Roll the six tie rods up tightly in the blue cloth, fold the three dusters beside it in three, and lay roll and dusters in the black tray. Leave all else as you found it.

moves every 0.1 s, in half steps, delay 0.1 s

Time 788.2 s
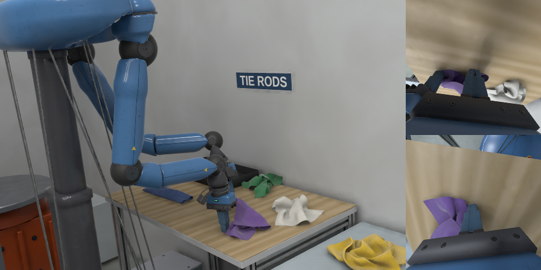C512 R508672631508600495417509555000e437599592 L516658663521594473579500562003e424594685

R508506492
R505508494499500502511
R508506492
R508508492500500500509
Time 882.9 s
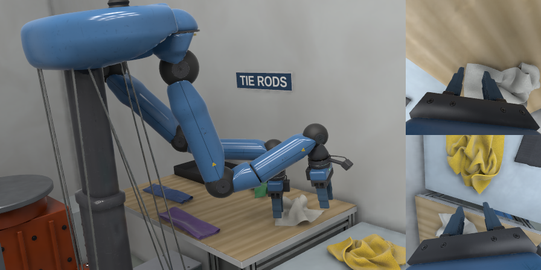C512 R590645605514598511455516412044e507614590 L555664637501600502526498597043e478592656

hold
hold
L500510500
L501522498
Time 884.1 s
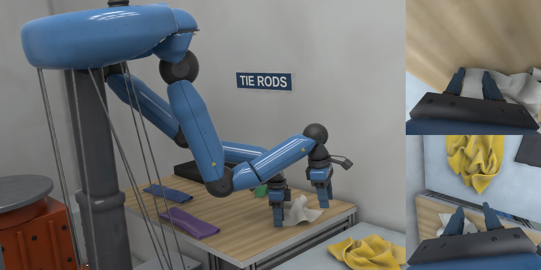C512 R590644605514598511455516412044e507613590 L555672636501600502526498597043e481589655

L499502502
L499502502500500500492
L500502504
L500502504498500499495
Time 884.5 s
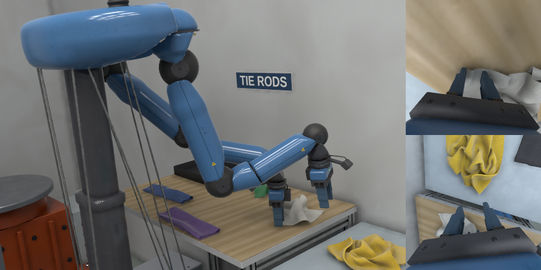C512 R589644605514598511455516412044e507613590 L555672637501600503526497597035e481589655

L500502504
L500502504500500500496
L500502504
L500502504499500502496
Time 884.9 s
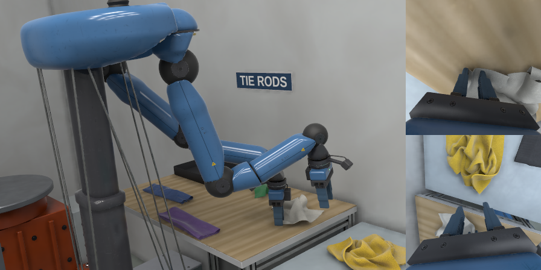C512 R589644605514598511455516412044e507613590 L555672637501600502526498597026e481589656

L499502506
L500502504500500500496
L500502504
L500502504500500500496
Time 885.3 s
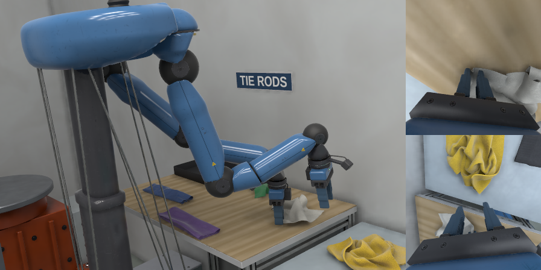C512 R590644605514598511455516412044e507613590 L555672638500600502526498596017e481589656

L500502504
L500502504500500500496
L500502504
L500502504500500500497
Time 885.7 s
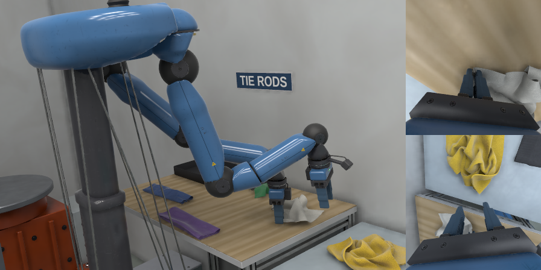C512 R589644605514598511455516412044e507613590 L555672639500600502526498596009e481589656

L499502506
L499504506
L500502504500500500495
L500502504
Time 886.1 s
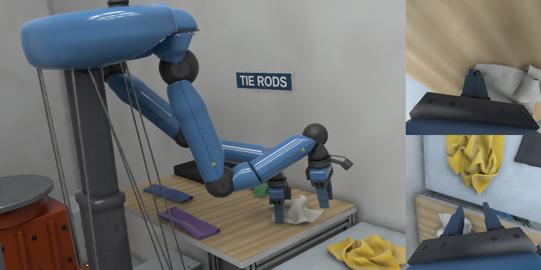C512 R589644605514598511455516412044e507613590 L556672640500600502526498596003e481589657

hold
hold
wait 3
L494490499
L486478498497500501500
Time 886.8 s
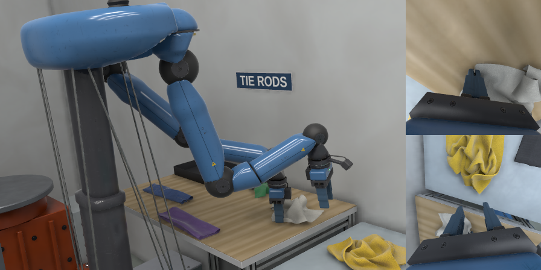C512 R589644605514598511455516412044e507613590 L556672640500600502526498597003e481589657

L482472496
L479472497497500501500
L471476500
R498500504 L462480507500498500500
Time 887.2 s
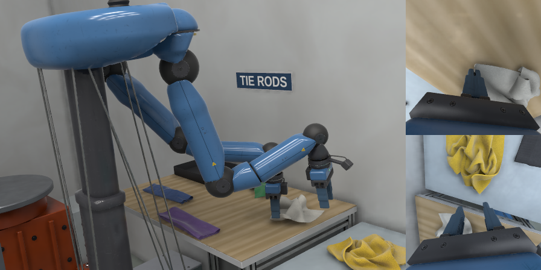C512 R590644605514598511455516412044e507613590 L552666640500600500526500597003e475595658

R497504523497496501500 L450484513500496500500
R496506544496492505500 L439488519
R496508559496488505500 L434492521499496502500
R494510567494488504500 L436492522499496502500
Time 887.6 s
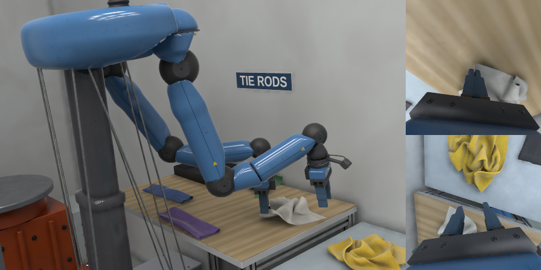C512 R589645610512599510458514410044e508613591 L541663642501600500524500597003e463603661

R494510567493488506500 L438492525500496500500
R496508568495488506500 L439494528500496500500
R496510568495488506500 L444498532499496502500
R494510567496488505500 L450498535
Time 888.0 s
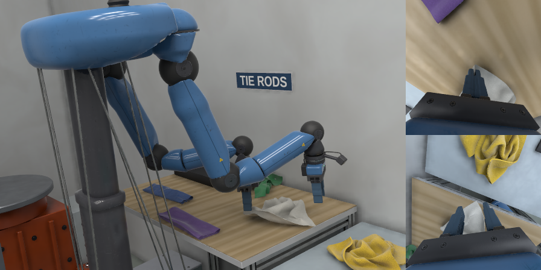C512 R588648625507600506466508406044e511612597 L527661648501600500521500598003e449610665

R494508567496488505500 L451498535502498501500
R494508567495488506500 L453500536502496501500
R497508562496488505500 L461500533
R497506551497490503500 L468500527500498500500
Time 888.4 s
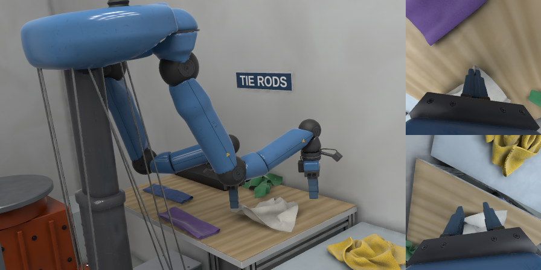C512 R587650641502600502475502403044e516609604 L517661655500600500519500598003e438614669

R497504527 L482500516
hold
hold
R501498498
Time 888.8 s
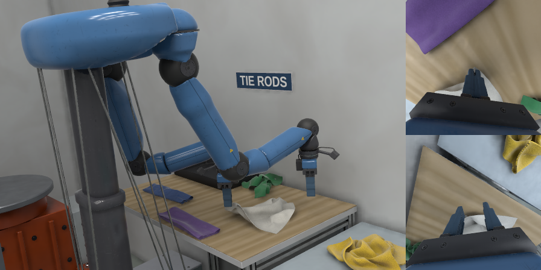C512 R586651648501600500479500402044e518607607 L512661660500600500518500598003e434615670

hold
hold
R499500502499500502500
hold
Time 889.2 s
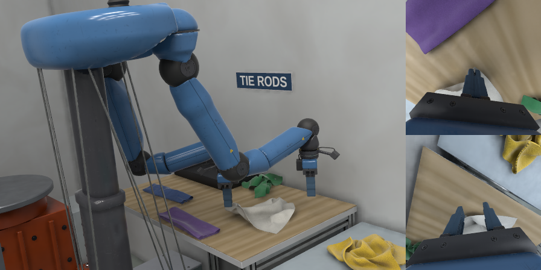C512 R586651647501600500479500402044e518607607 L512661659500600500518500598003e434615670

R494500495500502500500
R477504483501506498500
R460508471500512500500 L498500499
R447510461502518501500
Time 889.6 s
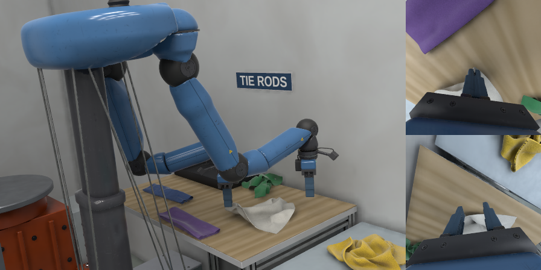C512 R584651646500600500477500403044e516608606 L512661659500600500518500598003e434615670

R439510455503522499500
R435512454500522500500
R435512454500522500500
R435514454500522500500
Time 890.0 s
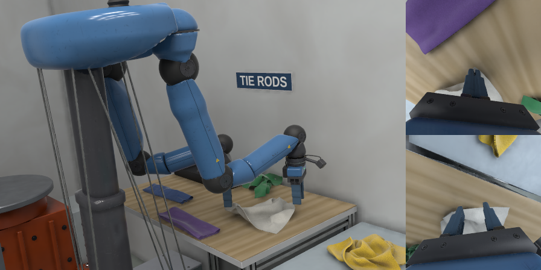C512 R573653638501600501464501407044e503614598 L512661659500600500518500598003e434615670

R437516455500522500500
R443518457500522500500
R451520463502518501500
R464526473502510501500
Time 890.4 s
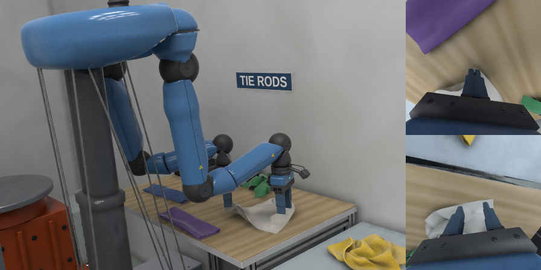C512 R557657626501600501447502415044e488616589 L512661659500600500518500598003e434615670

R475530482500504500500
R483534488
R487536490
R487536490
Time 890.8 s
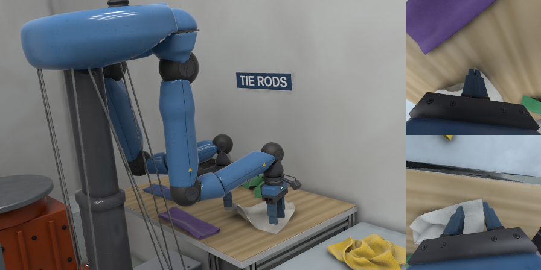C512 R551664622501600502443502418044e480616585 L512661659500600500518500598003e434615670

R490530493
R495520496
R498514499
R498514499
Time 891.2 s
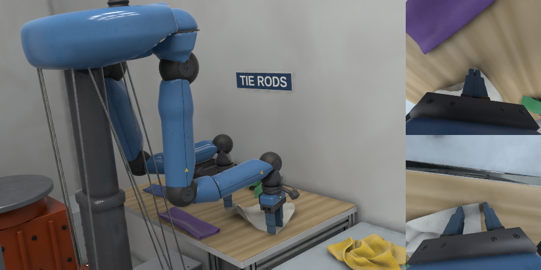C512 R549670620501600502443502418044e477616583 L512661659500600500518500598003e434615670

R500510500
R500504500
R500504500500500500496
R502504501
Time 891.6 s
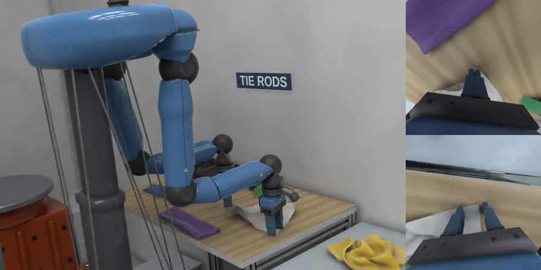C512 R549672620502600502443503418044e477616583 L512661659500600500518500598003e434615670

R503504503499500502491
hold
R501504503498500499496
R503504503
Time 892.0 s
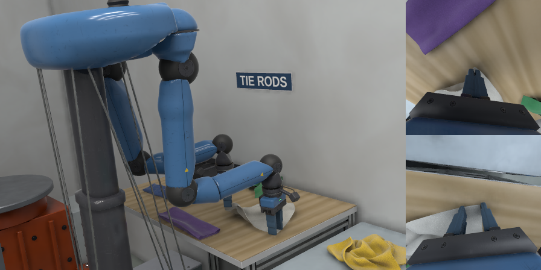C512 R549672621501600502443502418035e477616584 L512661659500600500518500598003e434615670

R503504503499500502496
R503504503
R503504503500500500496
R502504505500500500500
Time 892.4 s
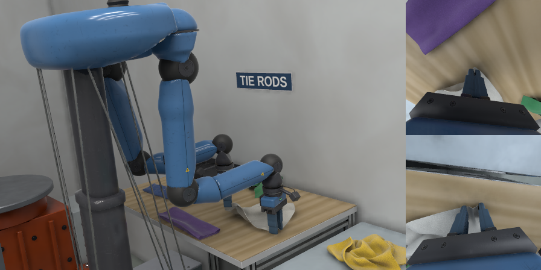C512 R550672621501600502443502418026e478616584 L512661659500600500518500598003e434615670

R503504503499500502496
R503504503
R503504503500500500495
R503504503
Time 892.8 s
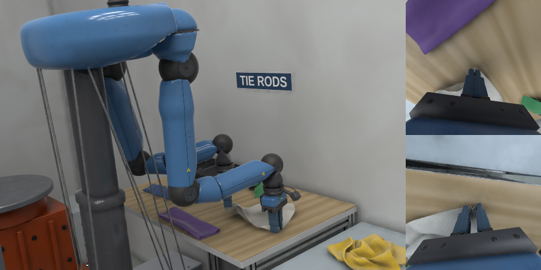C512 R550672622501600502443502418018e479616584 L512661659500600500518500598003e434615670

R503504503500500500497
R503504503
R503504503500500500497
R503504503
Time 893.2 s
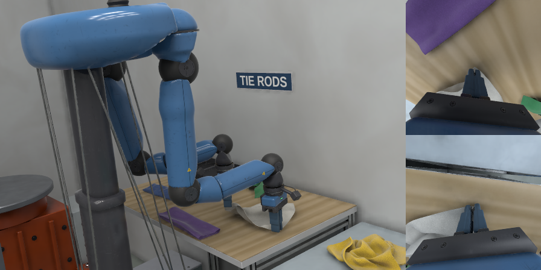C512 R551672623501600502443502418009e479616584 L512661659500600500518500598003e434615670

R503504503
R504504506
hold
hold
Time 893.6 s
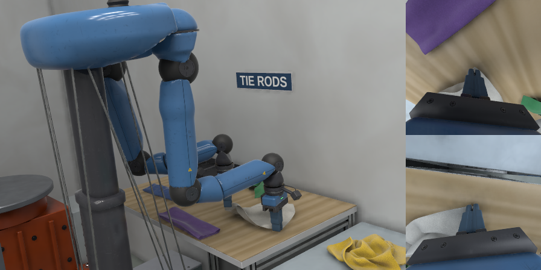C512 R551672624502600502443502418004e480616585 L512661659500600500518500598003e434615670

hold
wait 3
R499486502500506500500 L501492507500510500500
R498466504501510498500 L502484514503522499500
R498454505501512498495 L503478519503528497500
